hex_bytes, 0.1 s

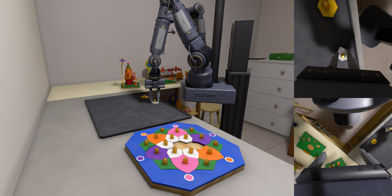R 108 23 1302, 0 100 0, -30 0 -95, 110. L 41 279 949, 1 100 0, 99 -1 11, 28. Base. Camera 304, -1 27 96, 100 2 0

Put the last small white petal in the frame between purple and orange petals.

800800800800800800000800800800800800800FF7800800800
